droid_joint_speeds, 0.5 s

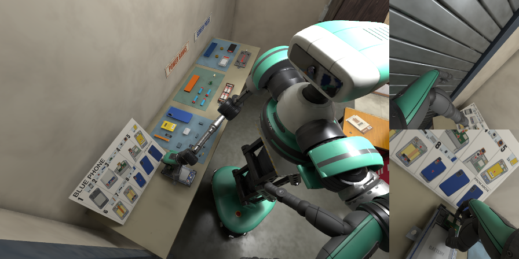R joints 27 9 -49 79 -14 -84 79, 506 -79 31, 3 -5 -100, 83 -55 5, 17, tips 18 24 107, 18 67 107, 6 45 65, -10 42 57, -22 41 52. L joints 82 111 -23 132 96 -68 109, 332 321 686, 73 -55 -40, -61 -79 -4, 96, tips 15 12 123, 21 -106 124, 4 -106 125, -13 -107 122, -28 -104 102. Torso joints 428. Base. Camera 431 342 1000, -8 -55 -83, -98 17 -2

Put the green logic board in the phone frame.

[0.03, -0.04, -0.03, -0.10, -0.02, 0.00, -0.02, 0.98, 0.000, 0.000, 0.000, 0.000, 0.000, 0.000, 0.000, 0.000, 0.000, 0.000, 0.000, 0.000, 0.000, 0.000, 0.000, 0.00, 0.00, 0.00, 0.00, 0.00, 0.00, 0.00, 0.00, 0.000, 0.000, 0.000, 0.000, 0.000, 0.000, 0.000, 0.000, 0.000, 0.000, 0.000, 0.000, 0.000, 0.000, 0.000, 0.000, 0.000, 0.000, 0.000]
